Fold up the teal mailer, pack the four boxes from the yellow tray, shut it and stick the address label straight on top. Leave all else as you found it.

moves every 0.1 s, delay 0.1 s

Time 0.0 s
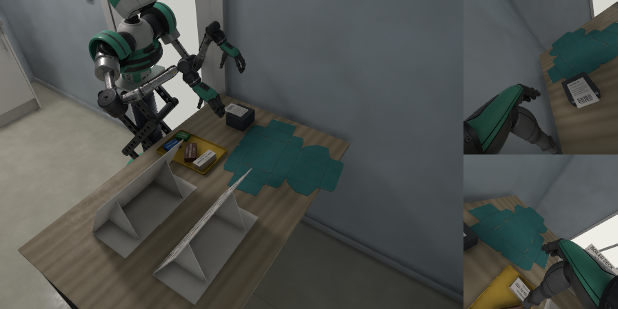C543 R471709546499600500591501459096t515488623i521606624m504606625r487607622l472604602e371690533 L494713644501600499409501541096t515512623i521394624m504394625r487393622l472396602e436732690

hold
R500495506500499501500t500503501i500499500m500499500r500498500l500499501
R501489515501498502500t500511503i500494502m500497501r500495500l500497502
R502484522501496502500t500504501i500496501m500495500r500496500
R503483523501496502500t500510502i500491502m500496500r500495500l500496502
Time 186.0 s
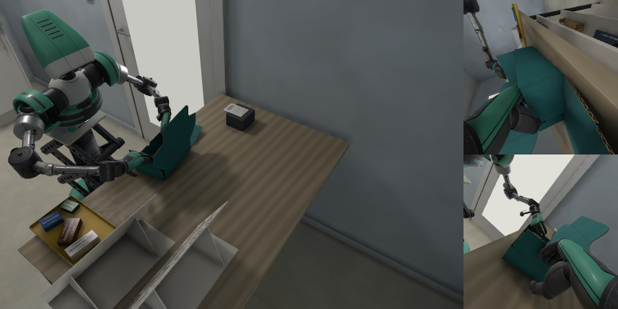C543 R394746496513594531537466587048t515516624i521578625m504578625r487579621l473581609e301712470 L427761559577545455550500586000t516457622i523445625m505446624r488451619l472447609e369757674

R510500519498500501500
R510500519498500501500m500501500
R509503518500500500500
R508506517503500498500t500499500m500502500l500501500
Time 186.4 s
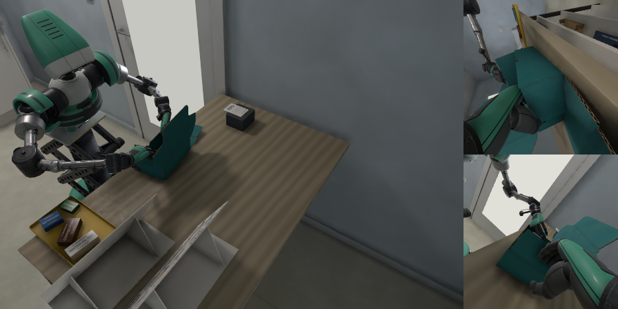C543 R398746503512595529537468587047t515516624i521578625m504577625r487579621l473581609e304712471 L427761559577545455550500586000t516457622i522445625m505446624r488451619l472447609e369757674

R508510516505500498500
R508512515506500497500l500500499
R507515514505500496500l500499500
R506517512503502494500t500501500i500502500r500498500l500499500e495508499
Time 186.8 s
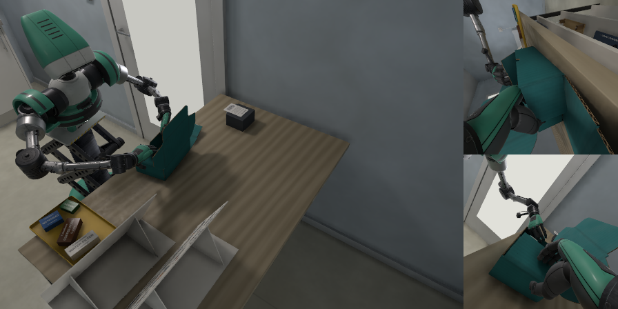C543 R401751510517591537535460584047t515515624i521576625m504578625r487579621l473581609e305717472 L427761559577546455550500586000t516457622i522445625m505446624r488451619l472447609e370757674

R504518511500503493500t501505500i500499500m500499500l500499500
R503519509496504492500t501511499i500495500m500497500r500497500l500497500
R502519506490504494500t501519497i500491499m500494499
R501517504485504496500t501517497r500494500l500494500
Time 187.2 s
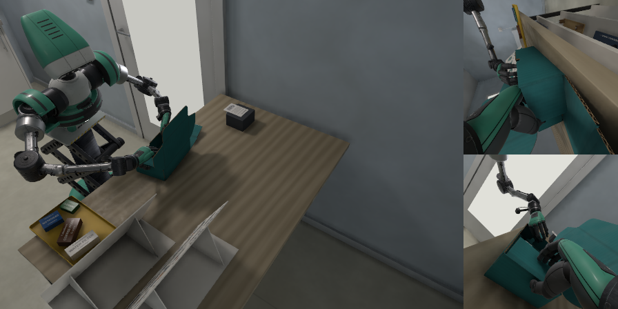C543 R402757512527592530536462585040t515520624i521573625m504576625r487576621l473578609e301718471 L427761558577546455550500586000t516457622i522445625m505446624r488451619l472447609e370757674

R501516504484503497500t501508499i500496500m500499500
R501515504486502498500t502499500i500499500m500502500
R501514503488501498500t502498501 Lt504472485i497521489r501502500
R500512500489501498500t502500500i500501500m500501500
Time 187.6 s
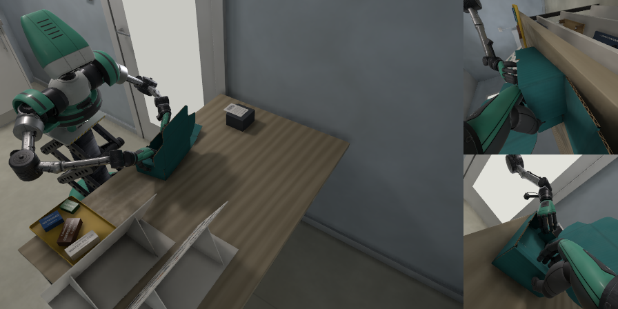C543 R402762513531594510538478590037t515521623i521571625m504575624r487571621l473574609e299716470 L427761559577546455550500586000t516457622i522445625m505446624r488451619l472447609e370757674

R499510498490501499500t501505500i500498500m500498500r500499500l500499500
R499508497491501499500r500497500l500497500 Li498520491
R500505497494500499500i500496500m500498500
R501504498497500500500i500496500m500498500r500497500l500497500
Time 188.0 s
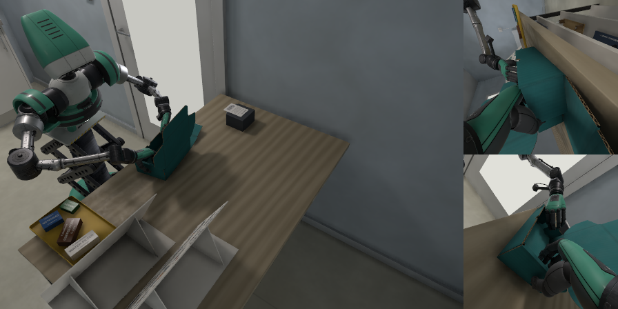C543 R401764512534594499538488592032t516525624i521571625m504573624r487569621l473571609e298714469 L427761559577545455550500586000t517457622i523445625m505446624r488451620l472447609e370757674

Ri500496500m500498500r500498500l500498500 Li497522489r500501500
Rt499503500i500496500r500498500l500498500
Rt499505499i500496499m500498500r500498500l500498500
Rt500506499i500495499m500497500l500498500 Li500518491r501502500
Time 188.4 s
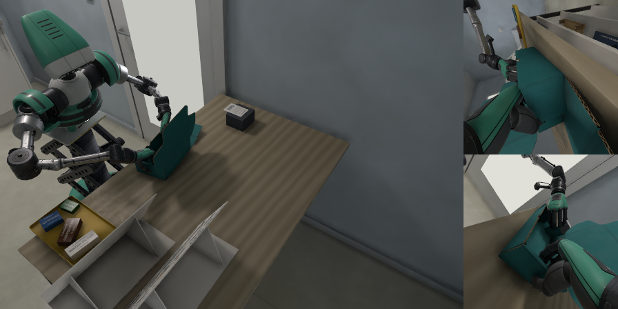C543 R401764512533594498538488592029t515526624i521569625m504571624r487566621l472569609e298714469 L427761559577546455551500586000t516457622i519445625m505446624r488451619l472447609e370757674

Rt500507499i500494499m500497500r500498500l500498500
Rt500508498
Rt500509498i500493499m500498500l500498500 Li498521490r500501500
Rt501510498i500492499m500497500r500499500
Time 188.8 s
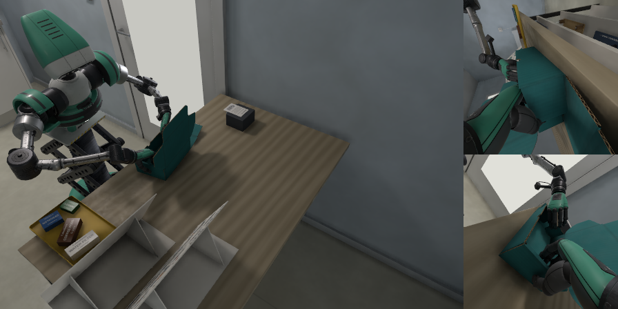C543 R401764512533594498538488592024t515528623i521567625m504568624r487565621l472567609e298714469 L427761559577545455551500586000t517457622i521445625m505446624r488451619l472447609e370757674

Rt501511497i500492498r500498500
Rt501513497i500492498m500497499l500498500 Li501518492
Rt501513497i500492498m500497499r500498500 Li502517493
Rt500508499i500495499m500499500
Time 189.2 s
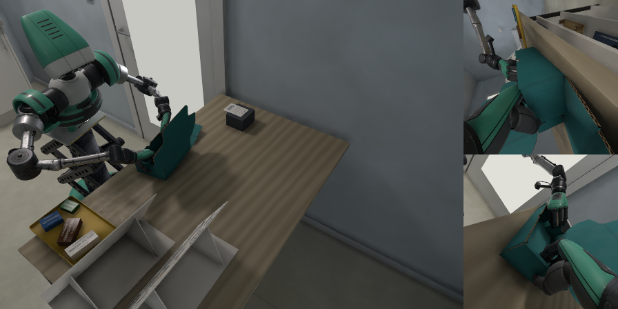C543 R401764511533594498538489592019t515530623i521564625m504564624r488563621l472564609e298714469 L427761559577546455551500586000t516456622i519444625m505445624r488451619l472447609e370757674

Rt500504500i499497500m500501501 Li500519491
Rt500502500i499499500m500502501 Li498522489
Rt500501500m500502501 Li496523488
Rt500500499i500499500
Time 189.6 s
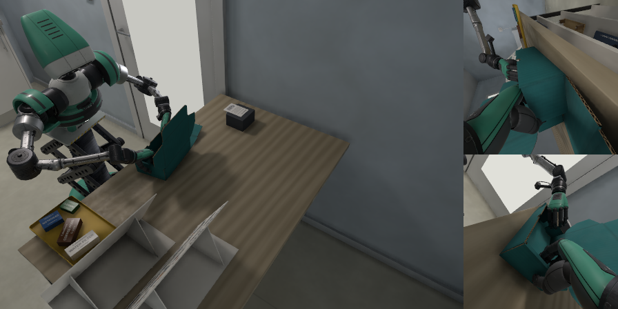C543 R401764512533594498538489592023t515528624i521565625m504566625r488562621l472564609e298714469 L427761559577546455550500586000t517456622i520445625m505445625r488451620l472447609e370757674

Li499520490
Rt501500500m500501500 Li500519491m500507496
Ri500499499
Rt500500501m500501500 Lt503473486i498521490
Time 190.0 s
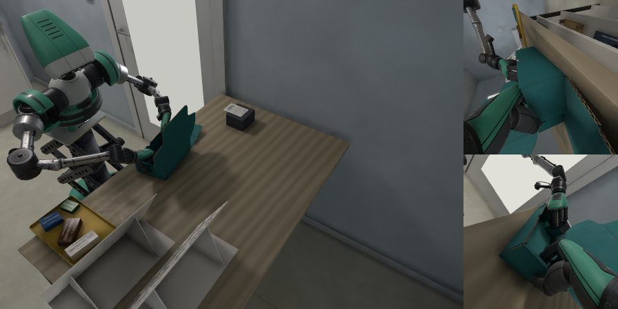C543 R401764512533594498538489592025t515526624i521566625m504567625r488562621l472564609e298714469 L427761559577546455550500586000t518457622i526445625m505446624r488451619l472447609e370757674

R502503499498501498500t500501500 Li493524487
R504505498494502492500i500500501m500499500
R506506497491502487500t500500499i500501501m500501500r500501500l500501500e491496497 Li497522489
R507506496489502485500t500499499i500501500r500502500l500502500
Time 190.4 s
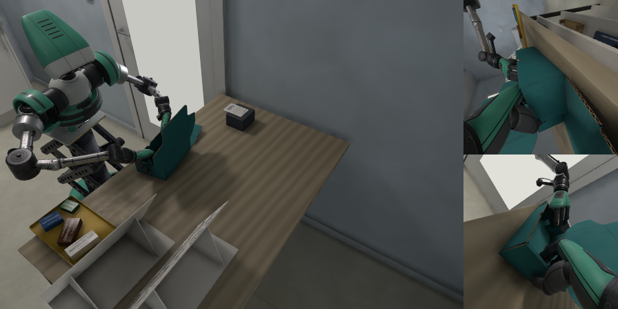C543 R402765511542590491539491592026t515526624i521568626m504567625r488562621l472564609e296713469 L427761559577546455550500586000t517456622i521444625m504445624r488451620l472447609e370757674

R508506496489502485500i500499500m500501500r500501500l500501500 Li499521490r501502500
R507507497489502486500t500499500i500499500m500501500r500501500l500501500 Lt502474486i500520491
R507507497489502486500r500501500l500501500
R507506497490501487500t500501500i500498499 Li502518492
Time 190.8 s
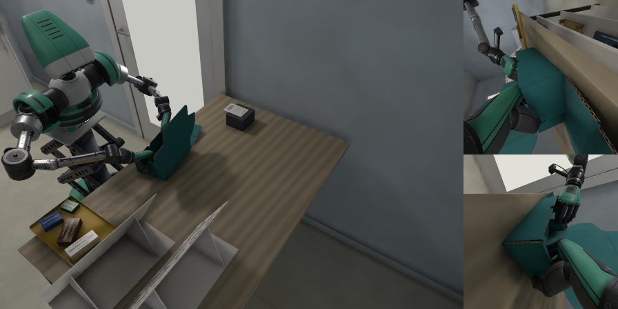C543 R406767509559577476541498591029t515525624i521569626m504568625r487564621l472566609e293713468 L427761559577546455550500586000t517456622i517444625m504445624r488451620l472447609e370757674

R505505497493500490500t500499501i500496499r500503500l500503500
R503503497496500494500t500505500i500493499m500498500r500498500l500498500
R502502497t501513498i500490498m500496499
R502502497t502524493i499485496m500494498
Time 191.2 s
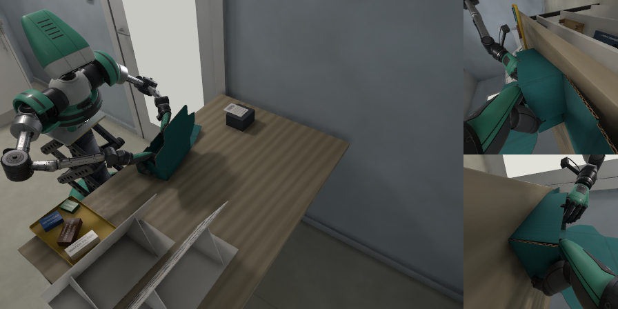C543 R407768508566569471541500591023t515529624i521567626m504567625r487563621l472565609e292714468 L427761559577545455550500586000t517456622i519444625m504445624r488451620l472447609e370757674

R501502496t502521492i499484495m500495498
Rt503527488i499479492m500494497
R501502496t503526489m500494498
Rt503527489i499476492m500491498r500497500l500497500 Lt500474486i501519491
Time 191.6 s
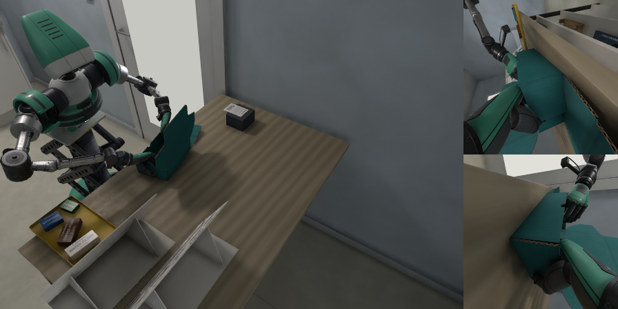C543 R407768507566569471541500591016t515534622i521566625m504564624r487562621l472564609e292714468 L427761559577545455550500586000t517456622i519444625m504445624r488451620l472447609e370757674

R501502497
R501502497i500477493m501492498r501494498l500497500
R501502497t503526489i500480493m501492498l501497500
Rt503521491i500486495l501496500
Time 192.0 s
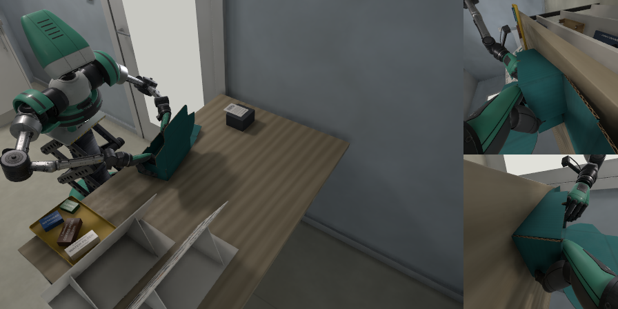C543 R407768506566569470541500591004t515539622i522557624m504559623r488559621l472560609e291714468 L427761559577545455550500586000t517456622i519444625m504445624r488451620l472447609e369757674

R501502498t503524489i498484494m500494498r500497499
hold
Rt503526488i499482493m500492497
Rt504526488l501498499
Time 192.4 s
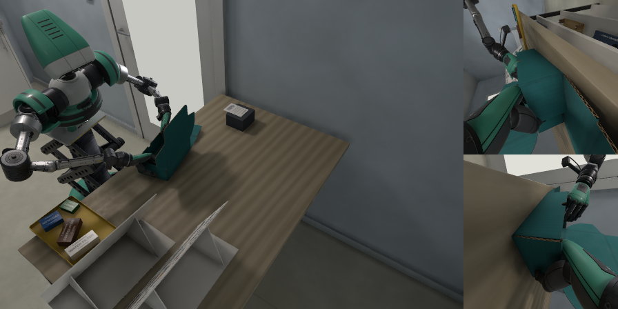C543 R407768507566569470541500591004t515539622i522557625m504558624r488559621l472559610e291714468 L427761559577545455550500586000t517456622i519444625m504445624r488451620l472447609e370757674

hold
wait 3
R501505498t502523490i496484494l500499500
R501507498t502517494i496488496m500495498r500498499
R501509497t501512496i497490496m500496498r500499500 Lt499475486i501520490r500501500
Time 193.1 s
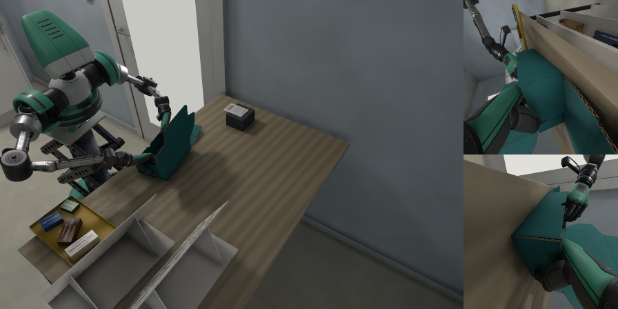C543 R407768507566569471541500591004t515538622i522557625m504558624r488559621l473559609e291714468 L427761559577545455550500586000t517456622i519444625m504445624r488451620l472447609e370757674

R502511497t502510497i499492497m500496499
R502513497t502507498i499493497m501497499
R502515497t502506498i500494498 Li502519491r501502500
R502516496m500499500
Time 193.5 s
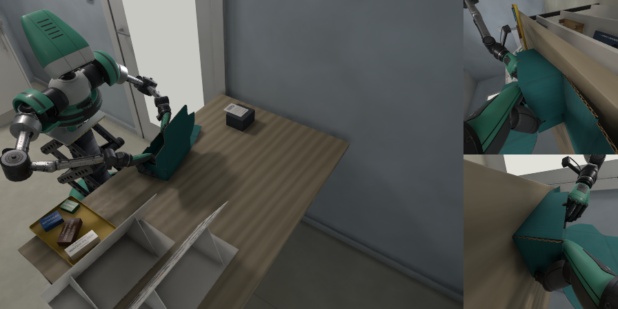C543 R407769507566569471541500591005t514537623i521556625m504558624r488559621l473558609e292715468 L427761559577545455550500586000t517456622i518444625m504445624r488451620l472447609e370757674

R501517496t502506498 Lt499475486i503518492
R501517496i500495498
Rt502506499i499496499 Li500521490r501501500
R501515496499500500500t502505499 Li493525487
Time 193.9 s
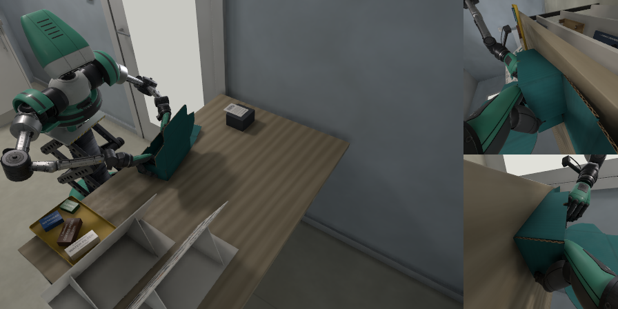C543 R407770507565570471541500591006t513536623i521556625m504558624r488558621l473558609e292715468 L427761559577545455550500586000t517457622i527445625m504446624r488452620l472447609e369757674

hold
Rt503506499i500495499 Li497522489r500500501
hold
hold
Rt503507498i500495498m500498500
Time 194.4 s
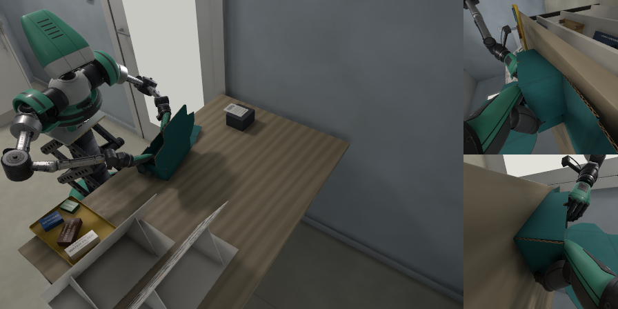C543 R407770507564571471541500591006t513536624i521556625m504557625r488558621l473558609e292715468 L427761559577546455550500586000t516457622i521444625m504445624r488451620l472447609e369757674

Lt499480490i499516493m500505498r500501500
R502512495 Lt499493497i500506498m500502499r500501500
R502510495 Lt500501500i500499500m500499500r500499500
R502508496 Lt500501500i500499500m500499500r500498500l500498500
R502507496 Li500501500r500499500l500499500
Lt501500500i500500499r500498501l500498500
R502507496 Lt501503500i500497499m500496499r500495501l500496500
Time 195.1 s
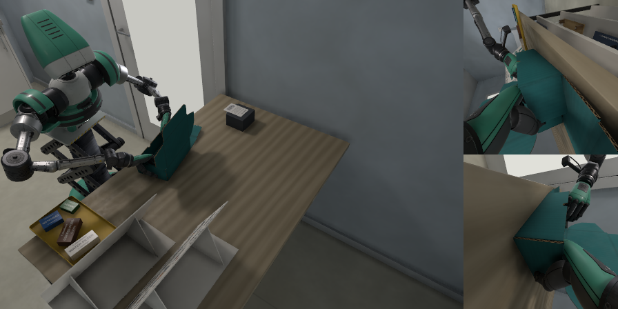C543 R407770507564571471541500591006t514536624i521556625m504558625r488558621l473558609e292715468 L427761559577546455550500586001t515459622i521443626m504444625r488451619l472445609e369757674

Lt502504500i499496499m500495499r500494501l500496500
Lt502504500i499496500m500496500r500493502
Lt503504500i500499500m500500501r500494502
Lt502507501i500498500m500498501r500490502l500494500
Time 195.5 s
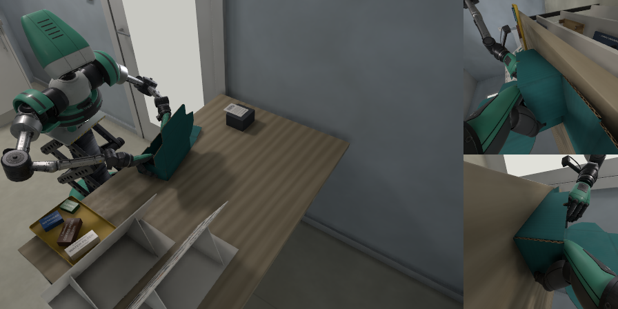C543 R407770507564571471541500591006t514536624i521556625m504558625r488558621l473558609e292715468 L427761559577546456550500587008t515462622i520438625m504439624r488447619l472442609e369757674

Lt502509502m500497501r500489502l500493500
Lt502511502i500497500m500495500l500493500
Lt502511502i501497501m500496501r500495501l500494500
Lt502508501m500497500
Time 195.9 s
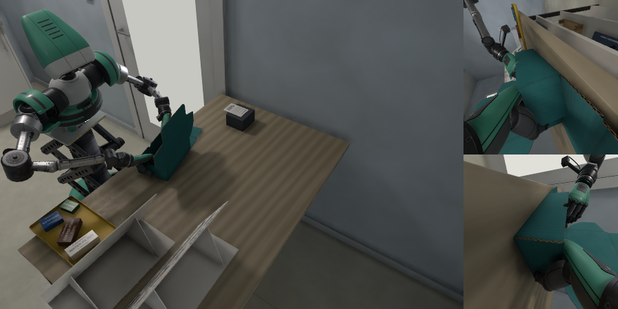C543 R407770507564571471541500591006t514536624i521556625m504558625r488558621l473558609e292715468 L427762559577547456550500587022t515472624i521436625m504436625r488435621l472434609e369757673

Lt501505501
Rt501506498 L501501500500500501500
L501492501503499506500t501499500
L500482502507498512500t501497500
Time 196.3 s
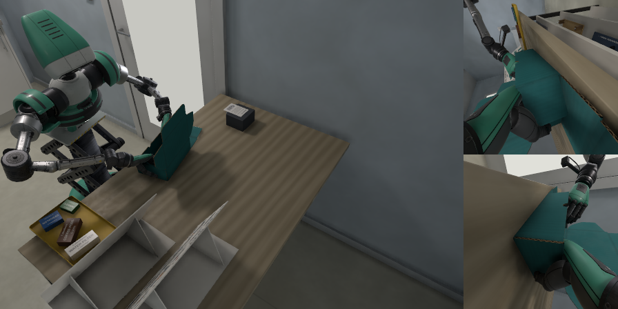C543 R407770507564571471541500591006t514536623i521556625m504557625r488558621l473558609e292715468 L427762559575550457550500587030t516479625i521434626m504434625r488433622l472431609e370757673

L500475502508497515500t500495499
R501507496 L500475502508497516500t499495499
L501476503508498517500
L501476505509498517500t499498500
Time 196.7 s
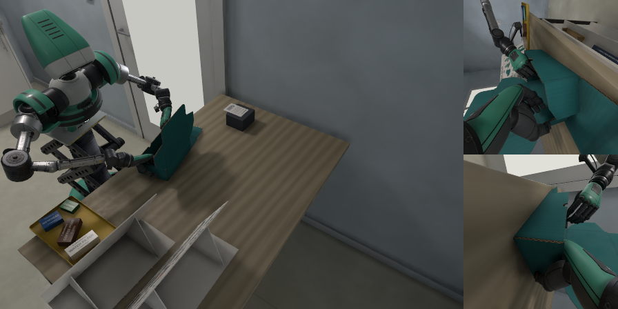C543 R407770507564571471541500591006t514536623i521556625m504557625r488558621l473558609e292715468 L426753561566567465547500588025t516474624i521434626m504434625r488433622l472431609e379751667

L502477506509498516500
L502478508509498516500
L504479511510499516500
L506480513510499515500
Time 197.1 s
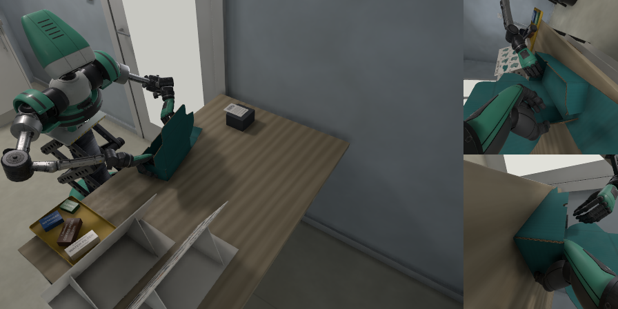C543 R407770507564571471541500591006t514536623i521556625m504557625r488558621l473558609e292715468 L426744565549584476545499589024t515473624i521434626m504434625r488433622l472431609e388744660

L508482515510499515500
L508483518511499515500
L509486521512499514500
L511492525512498513500
